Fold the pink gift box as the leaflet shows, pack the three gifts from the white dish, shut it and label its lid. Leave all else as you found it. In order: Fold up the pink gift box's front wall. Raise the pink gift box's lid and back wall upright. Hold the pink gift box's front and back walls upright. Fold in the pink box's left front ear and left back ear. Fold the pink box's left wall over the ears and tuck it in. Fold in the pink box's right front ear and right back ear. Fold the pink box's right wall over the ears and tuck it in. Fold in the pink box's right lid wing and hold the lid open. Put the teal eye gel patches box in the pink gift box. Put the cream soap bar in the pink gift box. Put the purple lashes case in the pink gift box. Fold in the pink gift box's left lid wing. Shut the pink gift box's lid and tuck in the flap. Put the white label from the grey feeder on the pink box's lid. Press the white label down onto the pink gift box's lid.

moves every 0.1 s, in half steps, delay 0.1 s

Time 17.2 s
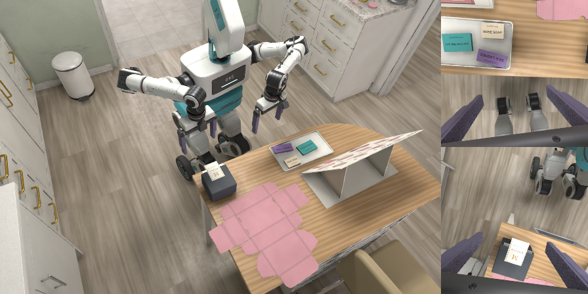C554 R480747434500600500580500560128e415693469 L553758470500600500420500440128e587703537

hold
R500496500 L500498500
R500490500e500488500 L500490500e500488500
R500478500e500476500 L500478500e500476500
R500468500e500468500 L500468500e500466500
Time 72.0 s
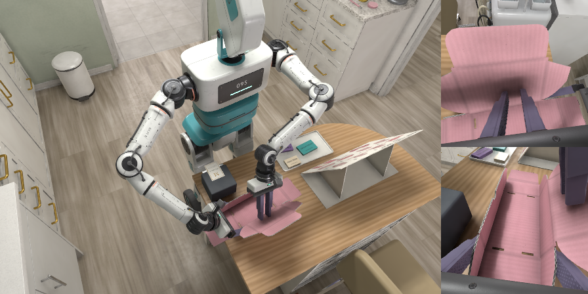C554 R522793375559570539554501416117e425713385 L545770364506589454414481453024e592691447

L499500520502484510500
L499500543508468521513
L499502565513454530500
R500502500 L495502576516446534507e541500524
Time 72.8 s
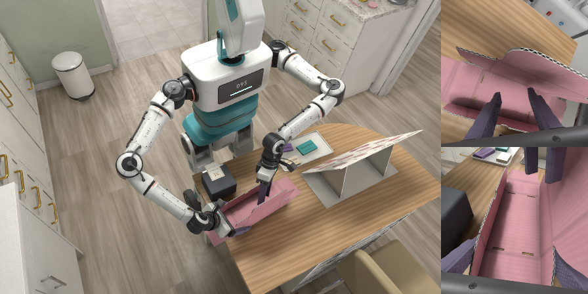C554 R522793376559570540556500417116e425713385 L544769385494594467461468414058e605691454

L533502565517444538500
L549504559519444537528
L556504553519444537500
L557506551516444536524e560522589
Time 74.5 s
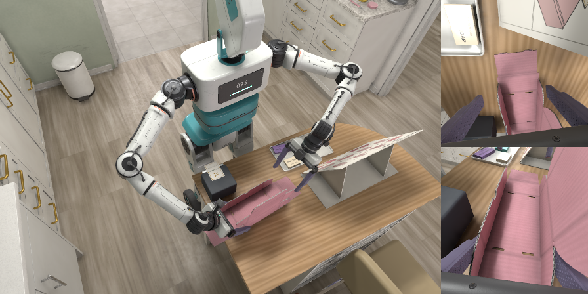C554 R522793376559570540556500417116e425713385 L571774410464590475556500417127e633703491

L500500500
hold
L502504498
L502524489500504500500
L499546482502506500500
L488556476502506500500
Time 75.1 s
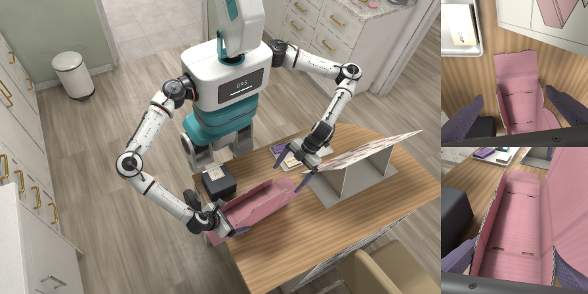C554 R522793376559570540556500417116e425713385 L571776410463590476555500416127e632704490

L479556473500504500500
R500498500502500498500 L476548480
R500496500503500495500 L479534485498500500460
L486516490500500500460
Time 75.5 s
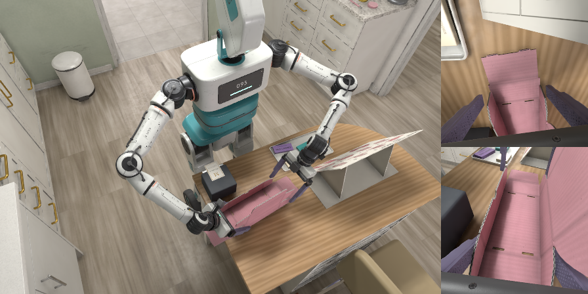C554 R522793376559570540556500417116e425713385 L567788404462590478552501415127e628711483

L493504495500500498460
L493498497500498498460
L492498499500498500490
R502498498 L490496500498498500490
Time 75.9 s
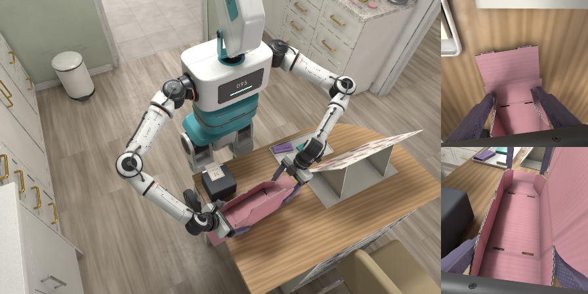C554 R522792376560569541556500417116e425714386 L565790403463590478552500415083e627712481

L486496498498498500490
L484494499500496502490e496492490
L484494499500496502460
L490496500500498500460
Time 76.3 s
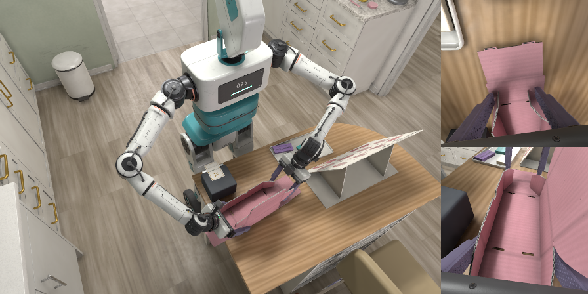C554 R522792375560569541556500417116e425714386 L562790403464590477554501416087e626711480

L496500501500500500465
hold
L500500498498498500487
L495498493489498494500
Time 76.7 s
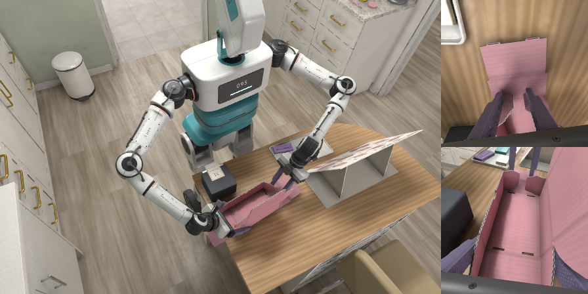C554 R522792376560569540556500417116e425713386 L561789403464590477555501416047e626710480

L488498488480500487500
L477496484475500484500
L468496479475500482500e484560501
L467498475480500487500e476586504
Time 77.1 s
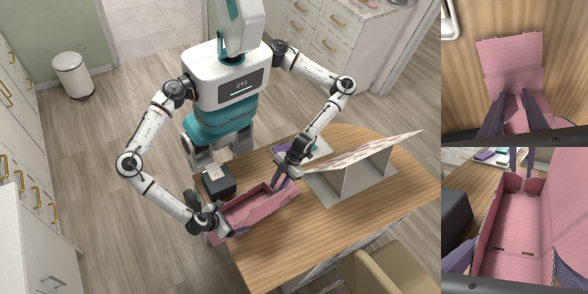C554 R522792376560569541556500417116e425713386 L559789401471589465555485418032e626710479

L469500473489498494500e470570493
L465498473e466550481
L466500477498500500528e469540483
L480502487e480524491
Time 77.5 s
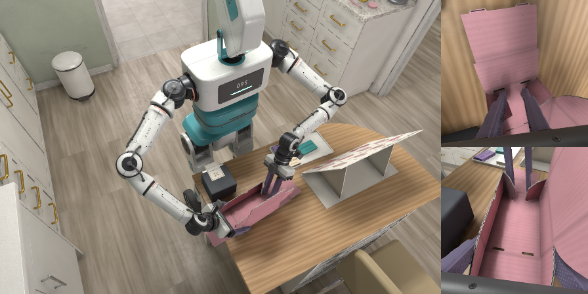C554 R522792376560569541556500417116e425713386 L551788395478587456554474420032e620725478

L491502497e493510497
hold
hold
hold
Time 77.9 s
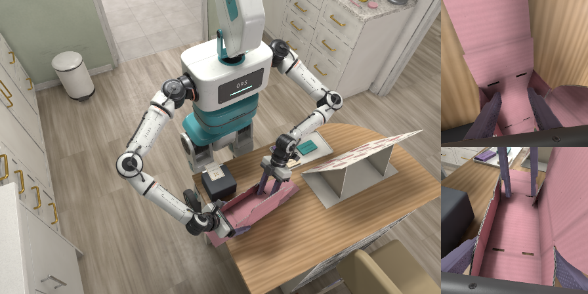C554 R522792376560569541557500418116e425714386 L549788394477587456554473420060e617728476

L500500502
L501490504e499508504
L503476508500502500497e498514511
L507456517e503514518
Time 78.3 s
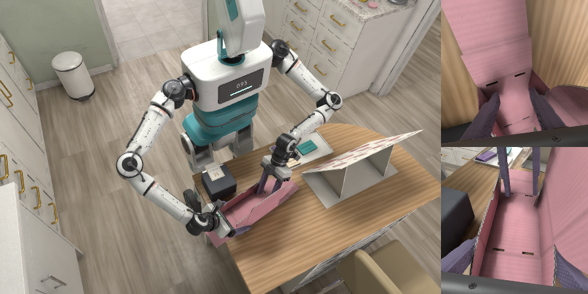C554 R522792376560568542557500418116e425714385 L549787394477587456554474420060e617729477

R500502498500504500493 L515440526502506498490e511500516
R498502500500502500500 L530444535502526489485
L548456543503550483485
L554470544505562479500
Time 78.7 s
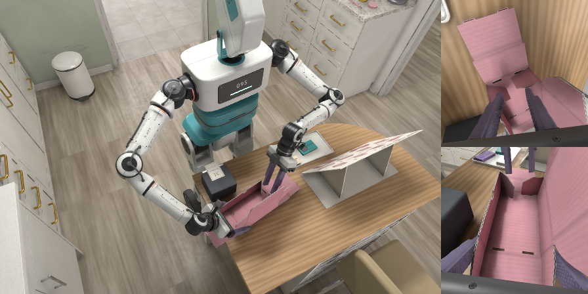C554 R522792376561568541556500417116e425714386 L554775400476588460540472413036e620728481

L554480542504564477490
L554486542504564477500
L556490541506564477492
L557494539506564477500
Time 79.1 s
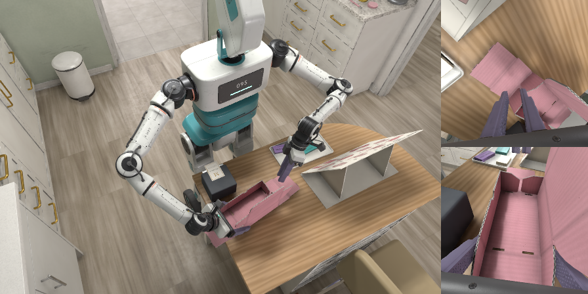C554 R522792376561568541556500417115e425714386 L566771410475594475490472405017e627718486

R500498500 L557496537504566477493
R500494500504500497500 L559500535504566477500
R500488500505500493500 L560506532504564477500e510476510
R500484498508500486500 L556524529501560482500e509486517
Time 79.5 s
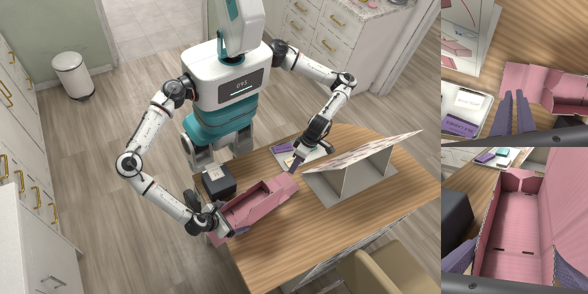C554 R522791376561567542556500417115e425714386 L579770418483598488441481422009e630713489

R498480498511500484500 L547542524498554486500
R498478498511500482500 L529554513497534494500
R498478498511500482500 L509558503494512503503
R498486498508500488500 L498538500497502505503
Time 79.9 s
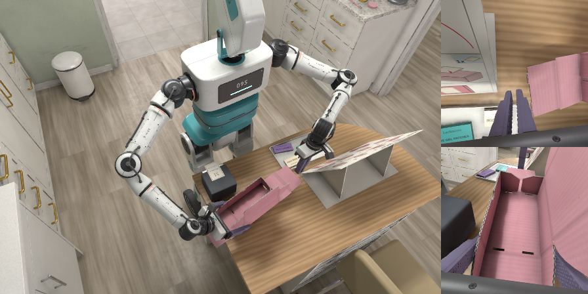C554 R522787375569555546556499417115e423716387 L587780422487599492418485445009e632713493

R500494500 L498512500498500502503
L500500498498498500503
L500500498500498500495
hold
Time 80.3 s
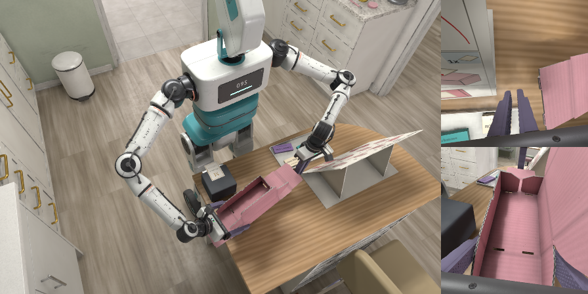C554 R522786375571552548556500417115e423717387 L587783422485598490418482445004e632715496

hold
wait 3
R499498504
R499496506
R499498504
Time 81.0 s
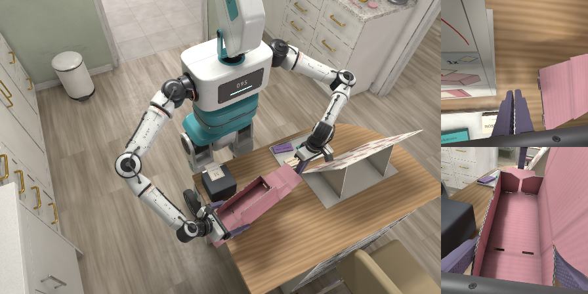C554 R521785376571552548556500417115e423717388 L587783422485598490418483445004e631715495

hold
hold
L484520491490500514500
L466538477480500528500
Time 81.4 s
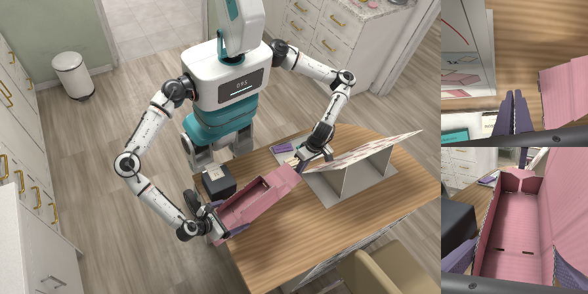C554 R521785376571552548556500417115e422717388 L586783421484598489419481445004e631715495

L456532471481500530500
R500502500 L454510467482500525500
R500510500495500507500 L463482474485500521500
R502518502490500514500 L475460484489500516514
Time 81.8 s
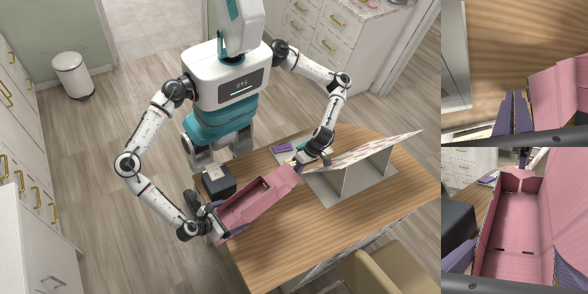C554 R521786376570553547556500417115e422717388 L577788415464590476425457449004e631722500

R505522503487500518500 L475448486490500514500e507486503
R502526502485500521500 L470446481491500510530
R500526500487500520500 L465460475493500505500
R500522500489500516500 L461478474494500503532
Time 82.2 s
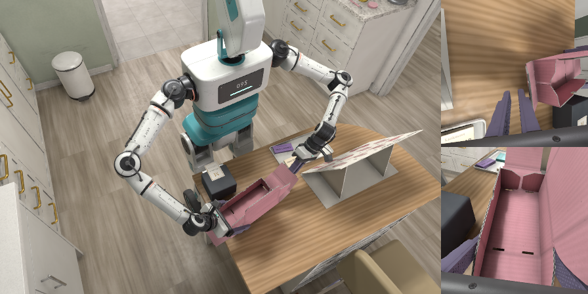C554 R522791377562566542556500417115e423714387 L571777411456585470429447453026e631721501

R500514500493500509500 L458490471492500503500
L456494469491500506500
L454504469489500506500
L454514469489502506500
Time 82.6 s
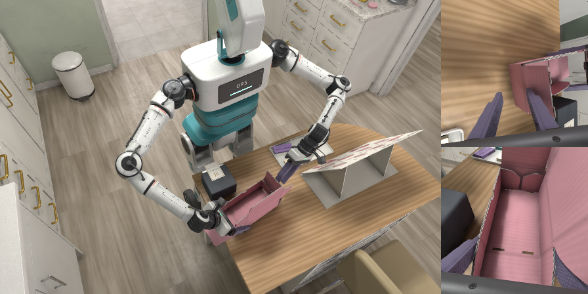C554 R522792377558571539556501417115e425713385 L562775405454582465431442456047e629722495

L452518468496500501500
R500500500501500496510 L450518468503500495500
R505500503501500496503 L464510478501500496500
L486510492503500493500
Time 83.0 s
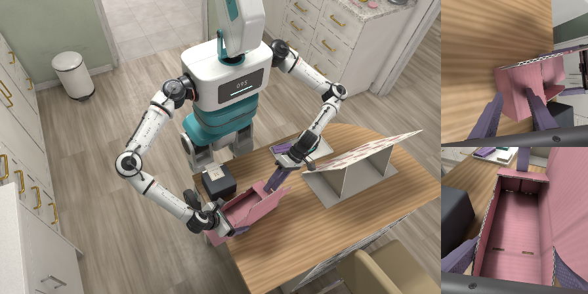C554 R521793376558571540556500417115e424713386 L552779398454581464431442458047e624726487

L498520498513498482500
L498534498523498466493
L500540502518496452500
L505538505509494444488e455468425
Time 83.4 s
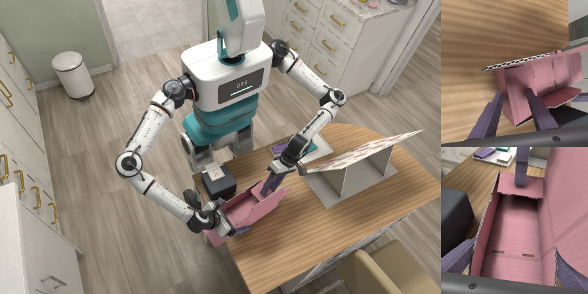C554 R522793377559571540556500417119e424713386 L551784398471592472422460451048e620724477

L509532507497492444500e452478435
R500500500500500500494 L509526505487490447500e451496450
L509522505484490452500e450502456
L507516503483492460480
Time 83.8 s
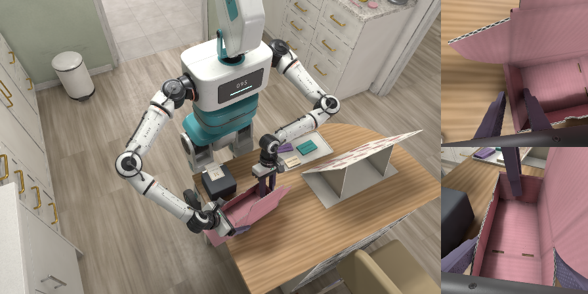C554 R522793377559571540556500417116e424713386 L552790399511594467416491447036e609720463

L509508507490494477500
R498500498 L518508511498498490490
L518510511503500495490
L514508508
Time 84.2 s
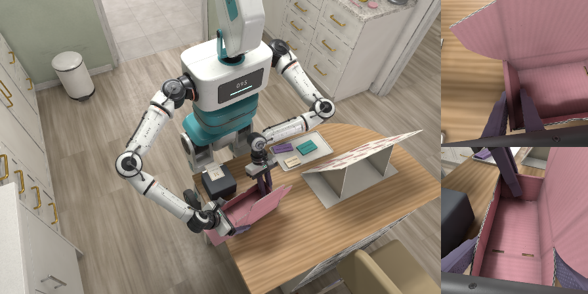C554 R522793377559570540556500417116e425713386 L553790399525588460417498444022e604721458

L511494506
L509480507506500497490
L507482505504500497491
L505492503504500497494
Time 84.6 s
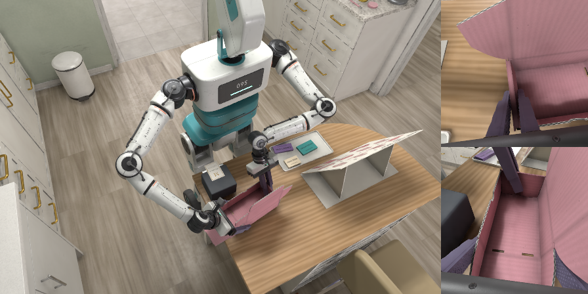C554 R523792377559570540556500417116e425713386 L554788400525588461417499444013e604720458

hold
L502500502502500500500
L502506502
L502514502
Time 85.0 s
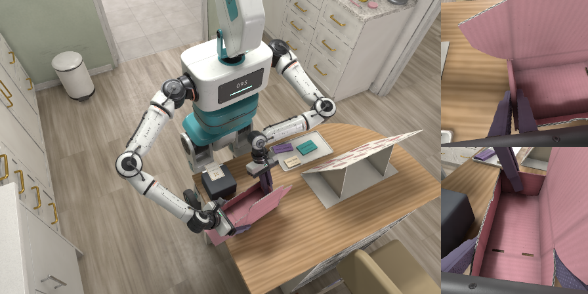C554 R523792377559570540556500417116e425713386 L554788400527588462417501444011e604720458

L502518502
L503520504
L503520504
L503526504
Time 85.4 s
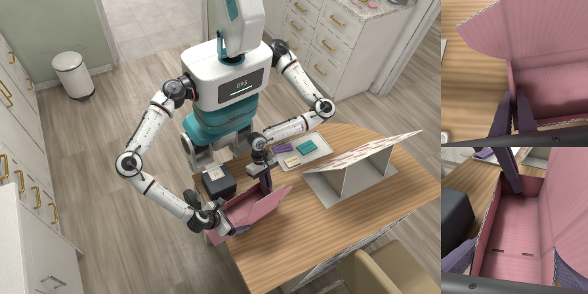C554 R522793377559571540556500417116e425713386 L554790400526588461417500444010e604721459

L503532504
L502530502
hold
hold
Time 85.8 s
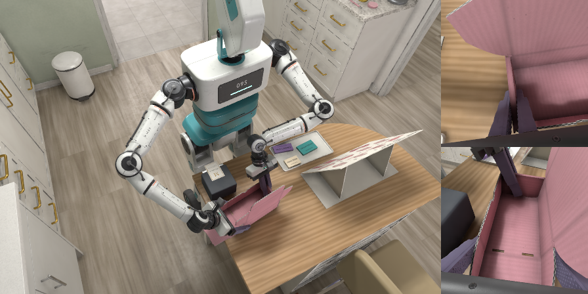C554 R522793377559570540556500417116e425713386 L554793400526588461417500444010e603723459

hold
R499500496500500500512 L502508502502500502497e502496500
L502504502
L502502502
R495500495
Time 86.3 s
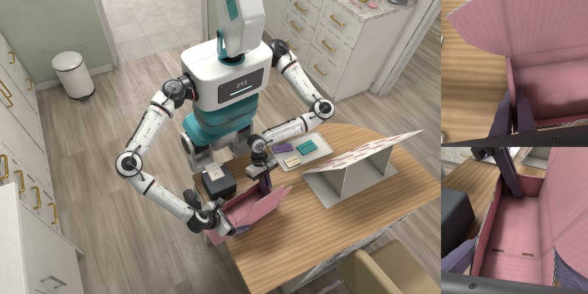C554 R522793377559570540556500417116e425713386 L554793400526588461417500444009e604722459

R477496484
R461490476 L500502502
R457490473
R462492478500500500460
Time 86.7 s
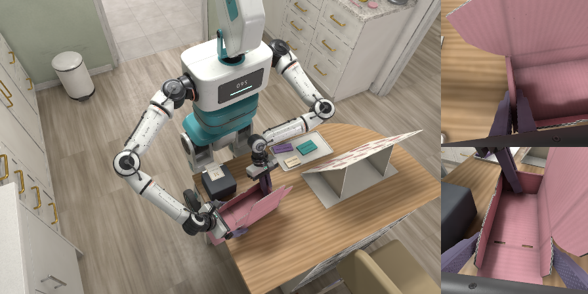C554 R517791374559571540556500417128e422713387 L555793400526588461417500444009e604722459

R479494485500500500460
R493498495500500500460
R500500500
R500500500500500500460
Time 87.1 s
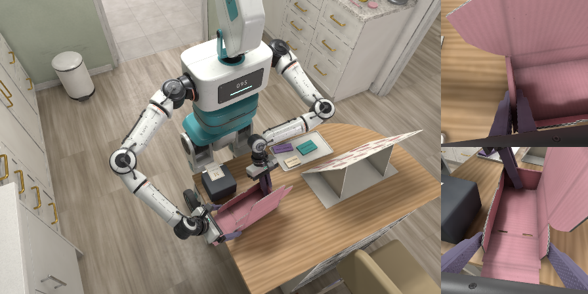C554 R512790370559570540556500417114e420712388 L555793400526588461417500444009e604722459

R500500500500500500490
R500500500500500500490
R500500500500500500490
R500500500500500500490
